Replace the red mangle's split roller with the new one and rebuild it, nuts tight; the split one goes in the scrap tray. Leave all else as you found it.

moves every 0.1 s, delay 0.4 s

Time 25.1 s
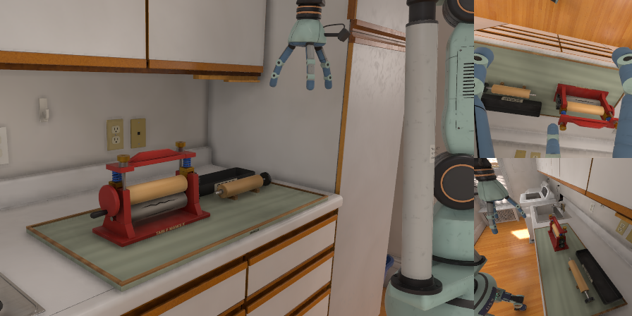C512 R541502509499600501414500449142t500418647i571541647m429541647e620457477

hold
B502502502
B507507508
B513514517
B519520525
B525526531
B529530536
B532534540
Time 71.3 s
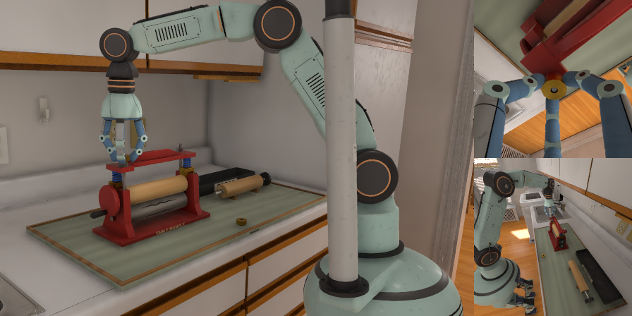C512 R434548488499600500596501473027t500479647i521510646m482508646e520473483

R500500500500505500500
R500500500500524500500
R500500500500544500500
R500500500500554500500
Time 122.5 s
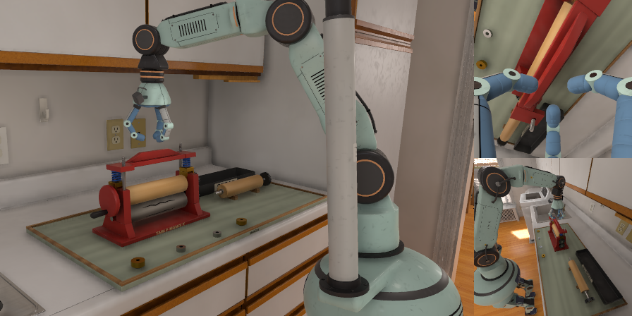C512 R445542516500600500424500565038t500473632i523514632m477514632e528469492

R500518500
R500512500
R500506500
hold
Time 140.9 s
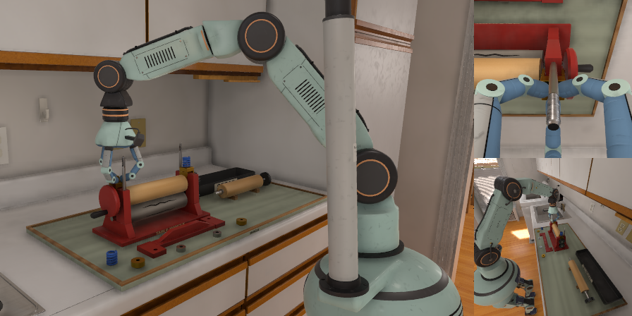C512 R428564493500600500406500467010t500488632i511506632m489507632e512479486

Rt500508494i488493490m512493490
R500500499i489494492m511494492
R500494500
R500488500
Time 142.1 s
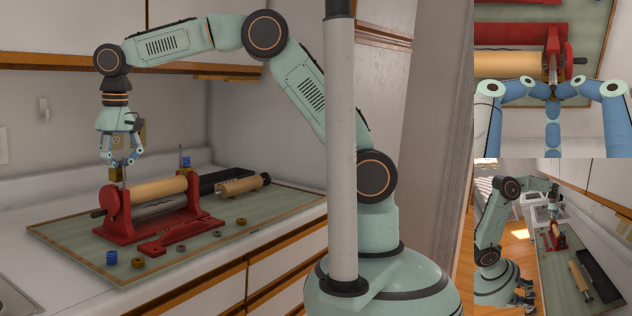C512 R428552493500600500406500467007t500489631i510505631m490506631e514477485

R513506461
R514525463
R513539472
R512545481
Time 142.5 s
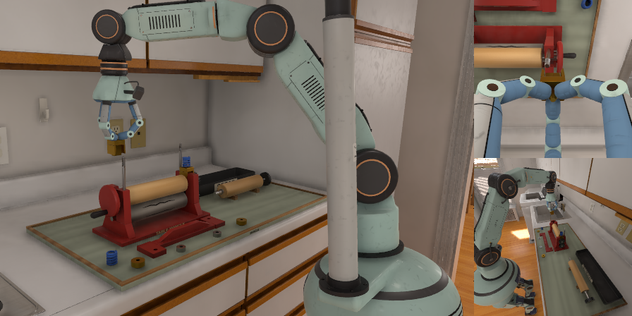C512 R430538487500600500406500467007t500489631i510505631m490506631e516476483

R511548486
R511549487
R511549487
R511549488
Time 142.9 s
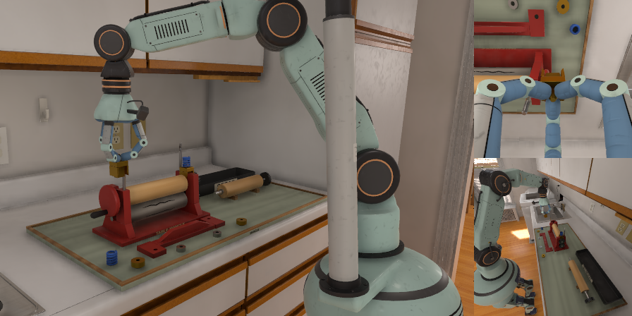C512 R436553472500600501406500467007t500489631i510505631m490506631e521472478

R510546490
R508541492
R505531495
R502521498
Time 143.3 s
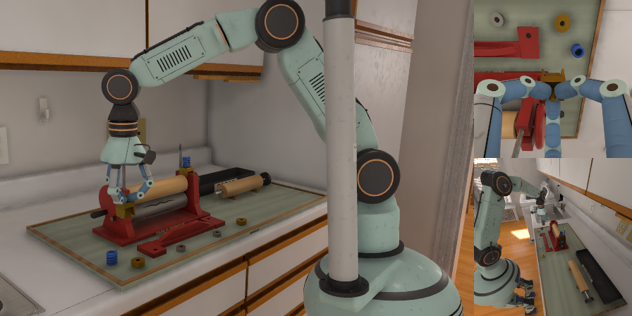C512 R441575467500600500406500467007t500489631i510505631m490506631e518474476

R500513500
R500509500
R500504500
R500501500
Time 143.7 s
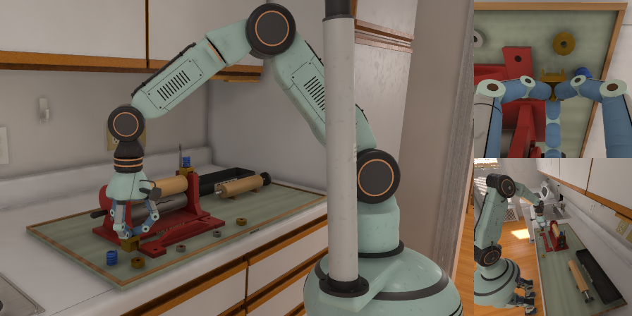C512 R443589464500600500406500467007t500489631i510505631m490506631e513477475

hold
hold
R500501500t500504498i494497496m506497496
Rt500500501i499500500m501500500
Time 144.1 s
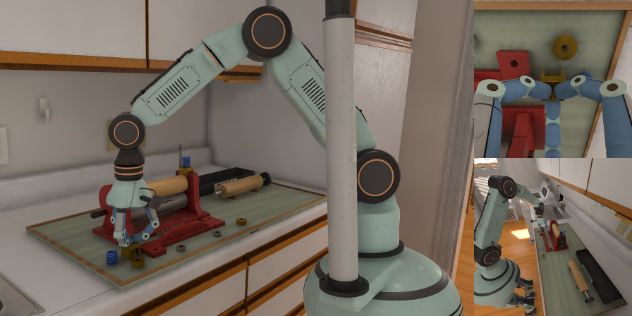C512 R443591464500600500406500467007t500489631i510505631m490506631e512478475

Rt500498500i502501500m498501500
Rt500496500i504502500m496502500
Rt500496500
Rt500497500
Rm498501501
Rt500498501i502501501m498501501
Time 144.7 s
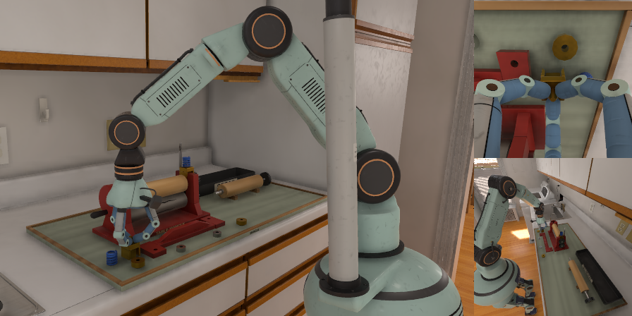C512 R443591464500600500406500467010t500487631i511506631m488507631e512478475

R500496500t500488502i510506501m490506501
R500489500t500486503i512508502m488507502
R502477502500502500500t500491501i509506501m492505501
R505465506500506500500t500498500i503502501m497502501
R513461513500510500500t500502499
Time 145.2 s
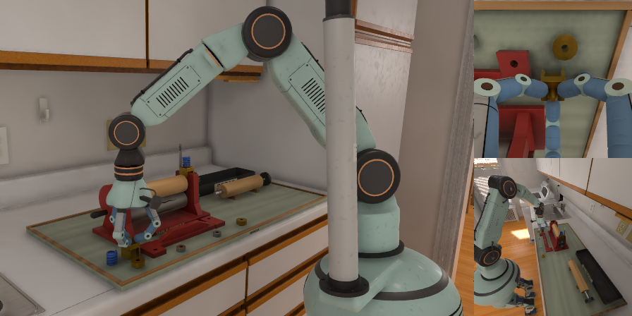C512 R443591464500600500406500467020t500482632i515508631m485509631e512478475

R522465522500515500500i499499500m501500500
R529472529500518500500
R533477534500518499500
R533479537500518499500
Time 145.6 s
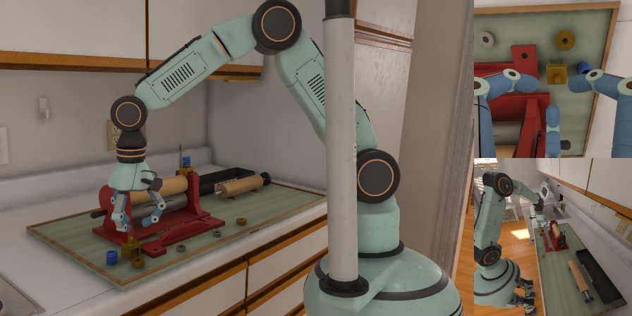C512 R445578467499600500403500475038t500473633i524514633m477514633e520472477

R530481540500518499500
R523482544500518499500
R516483548501519499500
R508484549501518499500
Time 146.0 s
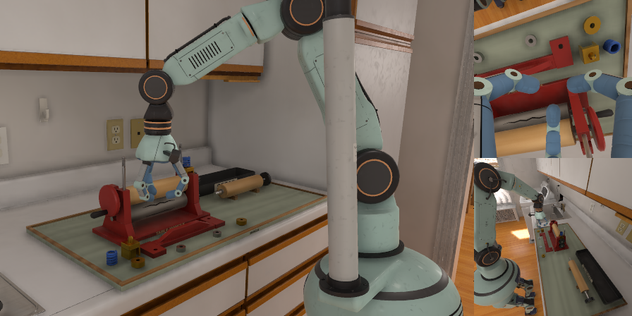C512 R457568479499600500400499498036t500474632i523513633m477514633e532466481

R501485551500518500500
R498487552500518500500
R497487553501518499500
R496487551501517499500
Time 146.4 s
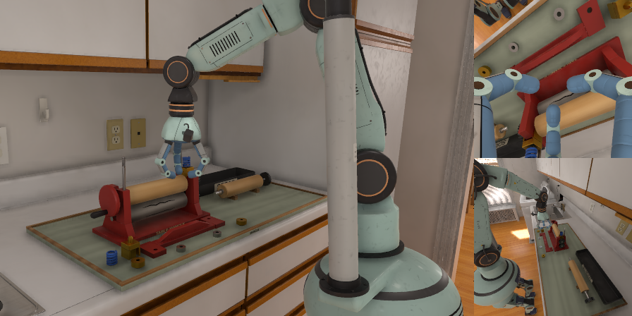C512 R467559501500600500404500529036t500474632i523513633m477514633e545461486

R497488548501516500500
R498490539501513500500
R499494526501508500500
R499497515501505500500
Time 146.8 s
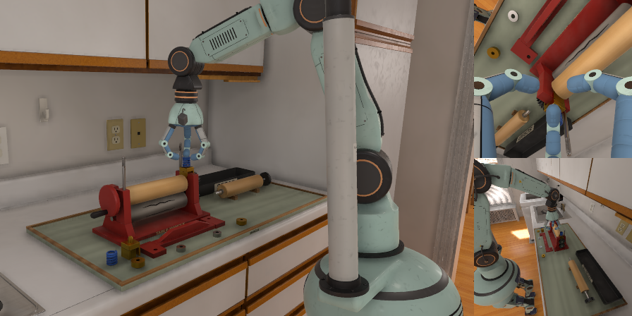C512 R467553524500600499415501553036t500474632i523513633m477514633e542463492

R499499506
hold
hold
hold
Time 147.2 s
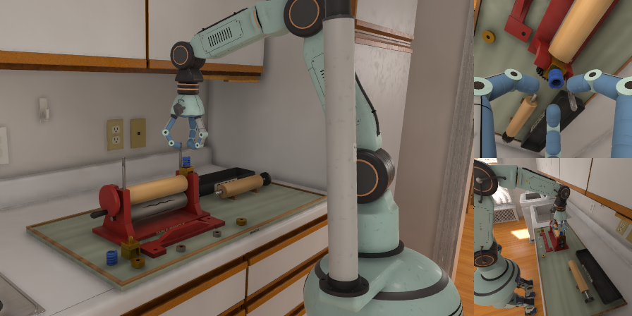C512 R466550536500600499424500565036t500474632i523513633m477514633e539465496

R500508499
R500516500
R500522500
R500524500t500504500i495498500m504497500
R500519500
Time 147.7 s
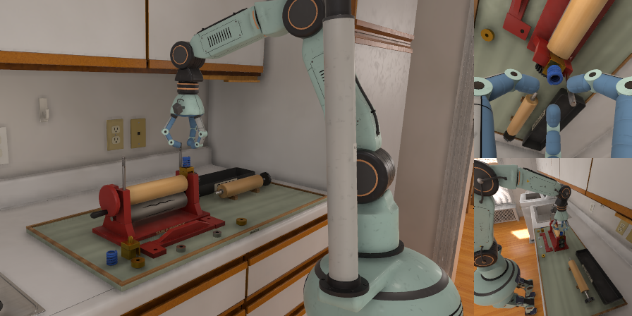C512 R466550537500600500424500565036t500474632i523513633m477514633e539465496

R500512500i496498500m504497500
R500505500t500503500i496497500m504497500
Rt500503500i496497500m504498500
Rt500503500i496497500m504498500
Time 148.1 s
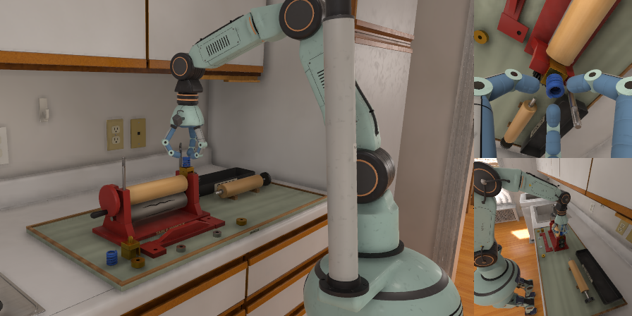C512 R466560537500600500424500565032t500476632i521512633m479512633e536467497

Rt500504500i499500500m502499500
Rt500504500m500500499
Rt500504500m500501499
Rt500499500i498499499m502499499
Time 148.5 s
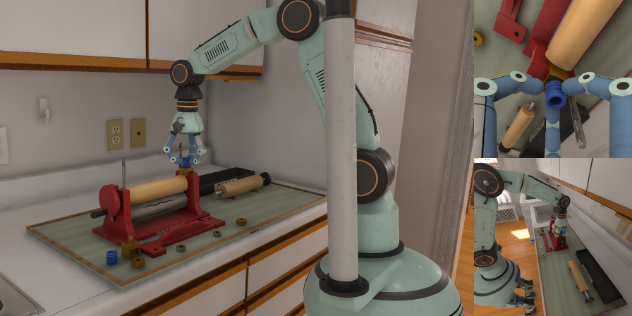C512 R466562537500600500424500565023t500480632i517509633m483509633e536467497

Rt500500499i495497497m506497498
R500494500t500502497i492495495m508495495
R500487500t500505497i492496495m508496495
R502482500
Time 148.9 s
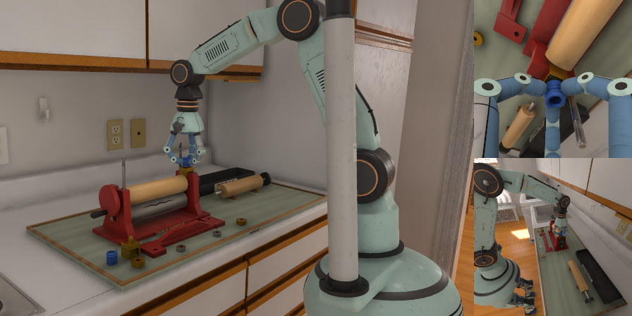C512 R466562537500600500424500565021t500484633i517510633m483510633e536467497

R507481500t500504498
R521493500
R536508500
R543521500
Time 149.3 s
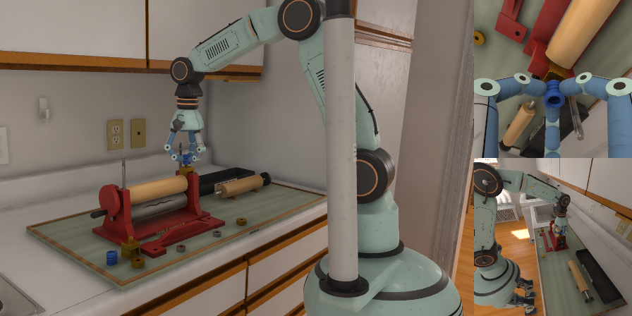C512 R466559537500600500424500565018t500483632i515508632m485508632e537466497

R543529500
R539536500
R533540501
R530544501
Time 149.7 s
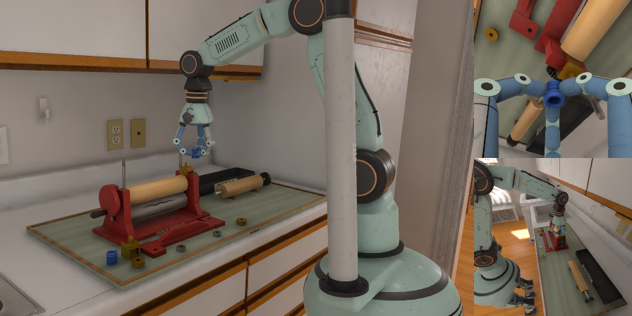C512 R477558536499600500424500565018t500484632i515508632m485508632e546462493

R528544500
R525543499
R520539500
R512531500
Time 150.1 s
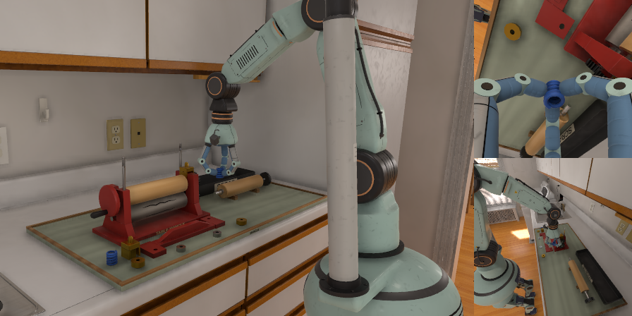C512 R493574537500600500424500565018t500484632i515508632m485508632e549461494

R505522500
R502514500
R501510500
R500505500
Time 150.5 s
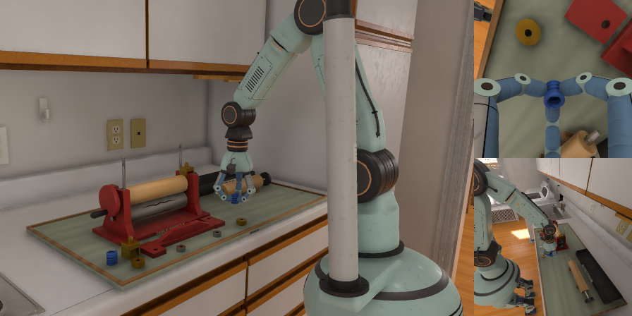C512 R503592537500600500424500565018t500484632i515508632m485508632e544464499

hold
hold
Rt500502499i496498498m504498498
Rt500500499i499500500m501500500
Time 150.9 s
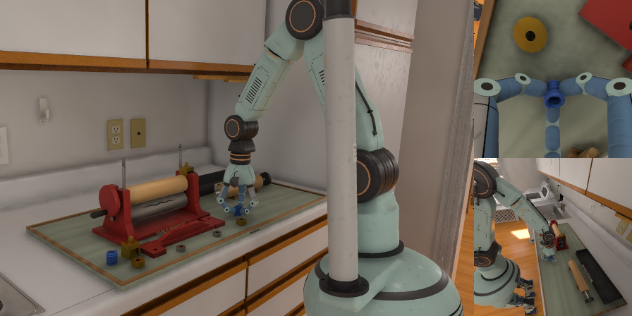C512 R504598537500600500424500565018t500483632i515508632m485508632e542466502

Rt500498500i502501500m498501500
Rt500496500i504502500m496502500
Rt500492500i507504500m493504500
Ri506504500m494504500
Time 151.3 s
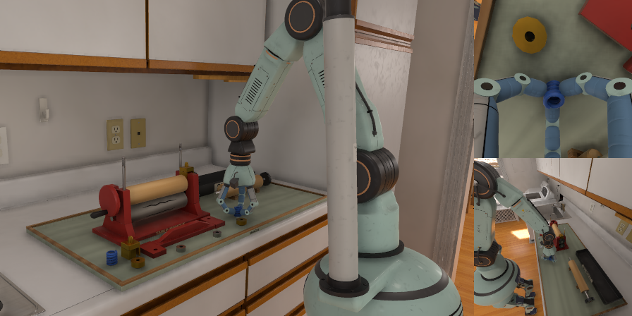C512 R504598536500600500424500565019t500483632i516508632m484508632e542466502

Ri504503500m496503500
Rt500498500i501502500
Rt500499501m500501500
hold
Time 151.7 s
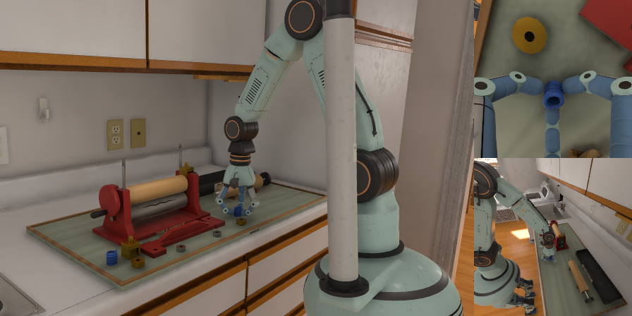C512 R503598537500600500424500565033t500476632i521511632m479511632e542466502

R500496500
R500488500
R498477500t500506500i496498500m504498500
R494465500
R486458500i496498500m504498500
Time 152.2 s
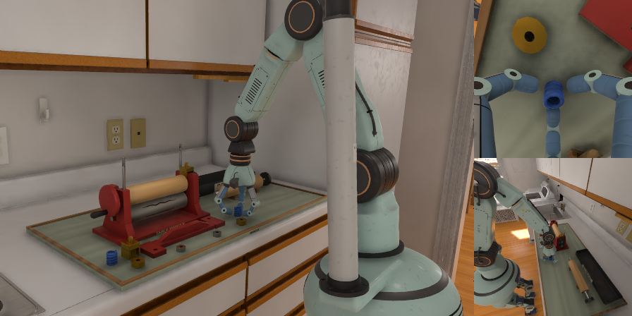C512 R504597537500600500424500565037t500474633i522513632m477513632e542466502

R478455500t500503500i496497500m504497500
R473455500t500503500m504498500
R470455500t500500499i499499499m501499499
R467458500t500502498i495497498m504497498
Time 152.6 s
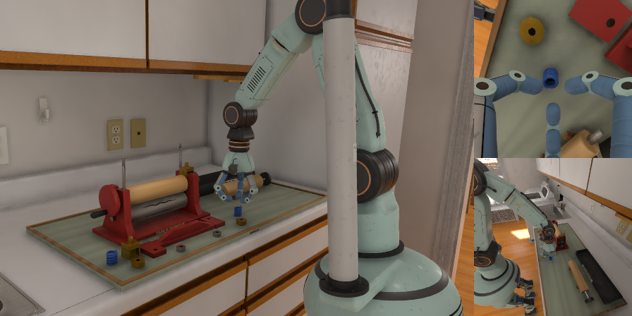C512 R501584536500600500424500565028t500479633i519511632m481511632e549462495

R462463500t500500499i499499500m501499500
R458471500t500502499i497498499m503498499
R456479500t500499501i501501501m499501501
R461487500t500501500i498499499m502499499
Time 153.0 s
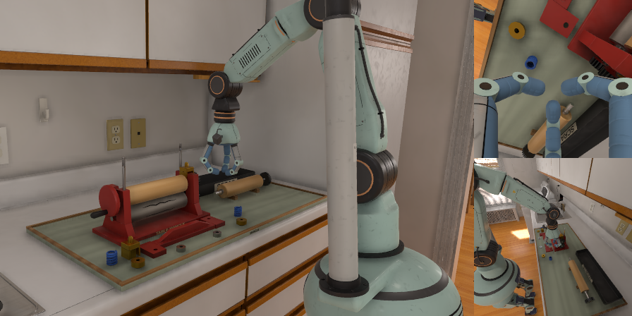C512 R488564536500600500424500565022t500481632i516509632m484509631e550461492

R471493500t500500501i501501501m499501501
R483497500
R493499500
hold
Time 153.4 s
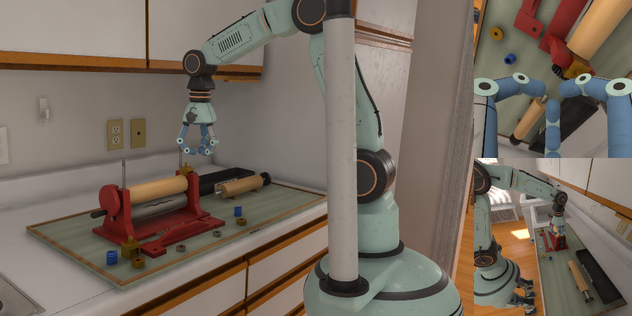C512 R470554537500600500424500565019t500482632i514508631m485508631e541464495

hold
R501509500
R500517500
R500522500
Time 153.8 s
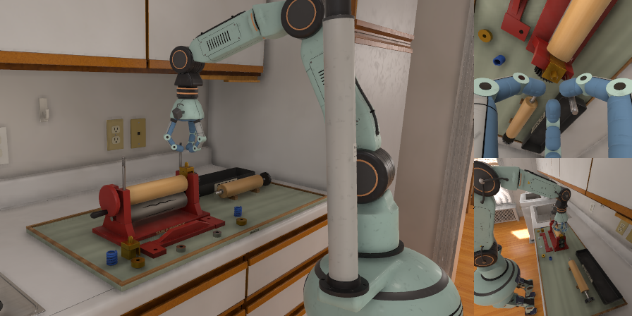C512 R466553537500600500424500565019t500482632i515509632m485509632e538465496

R500524500t500505500i496498500m504498500
R500520500
R500513500t500505500i496498500
Rt500504500i496498500m504498500
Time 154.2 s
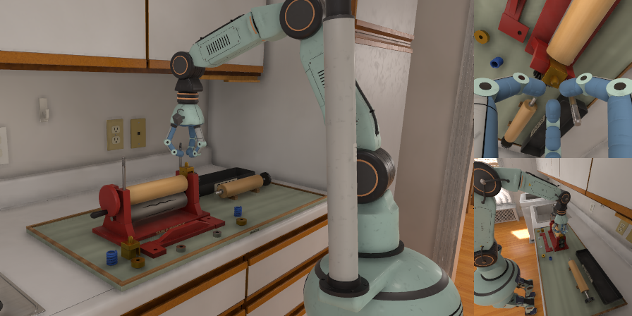C512 R466559537500600500424500565019t500482632i515509632m485509632e537466497

Rt500504501i496498501m499500501
R500502500t500499500i500499500m500499500
Rt500502497i496497496m505497496
Rt500505495i491494492m511494492
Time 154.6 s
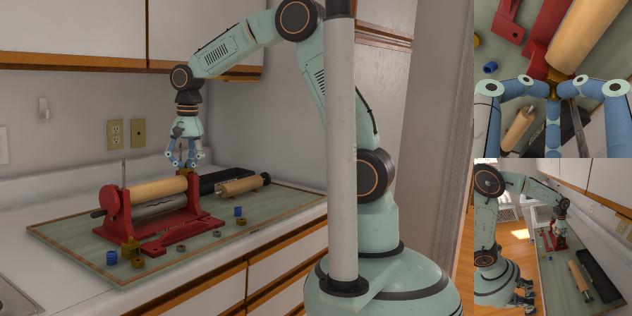C512 R466565537500600500424500565011t500487632i511507632m488507632e535467498

Rt500509494i488493491m513493491
R500500500t500508495i489494492m511494492
R500494500
R500488500
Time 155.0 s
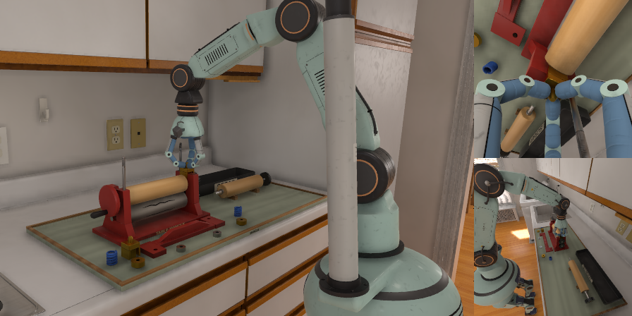C512 R466565537500600500424500565007t500488631i510505631m490506631e535467498

R500483500
R502481499
R508479495
R516480491
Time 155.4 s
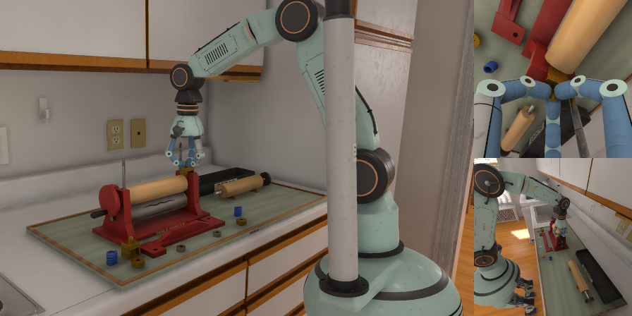C512 R466563537500600500424500565007t500489631i510505631m490506631e536467498

R529493485
R539510482
R538527487
R532539494
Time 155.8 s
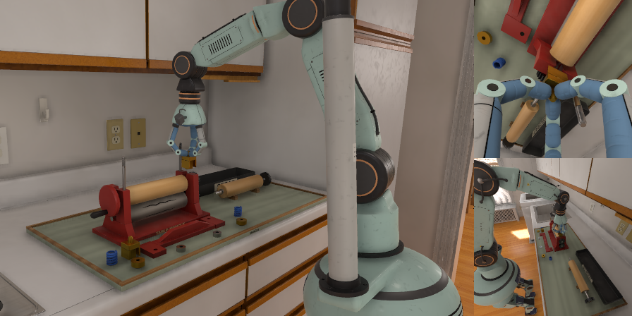C512 R469554535500600500424500565007t500489631i510505631m490506631e541464495

R528544498
R526545499
R523543499
R519541499
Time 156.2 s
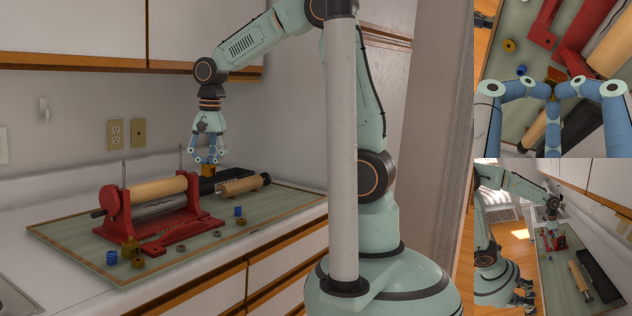C512 R485565529499600500424499565007t500489631i510505631m490506631e550460490

R512531499
R505522499
R501514500
R500510500t500505496i491496494m508495494
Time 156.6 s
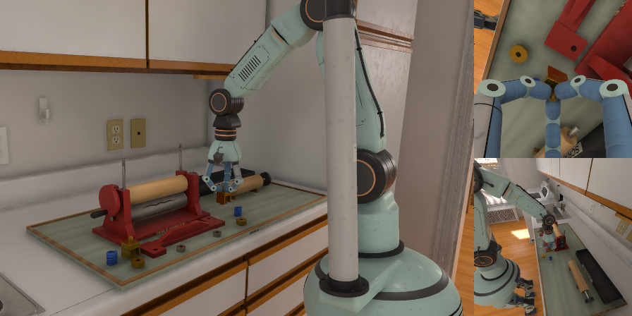C512 R495584528500600500424500565007t500489631i510505631m490506631e547462493

Rt500502499i497498498m503498498
Rt500499500i501500500m499500500
R500501500t500497500i503502500m497502500
Rt500496500i504502500m496502500
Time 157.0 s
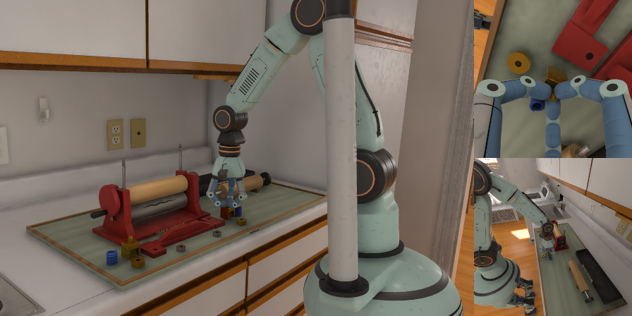C512 R496591528500600500424500565007t500489631i510505631m490506631e543464496

hold
Ri502502501m498502501
Rt500498501i502502501
R500499500m498501501
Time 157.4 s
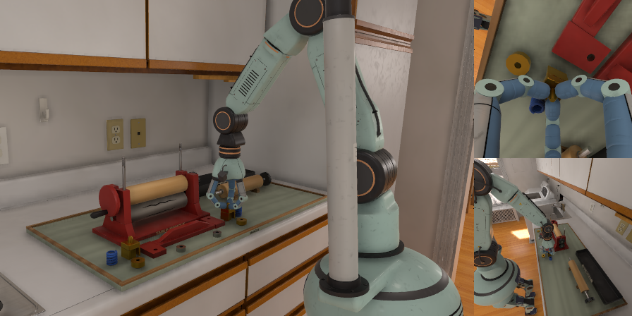C512 R496591528500600500424500565011t500486631i512506631m488507631e543464496

R500493500m498501501
R500486500m499500501
R500483500i501500501m500500501
R500484500t500499501m500500501
R500490500
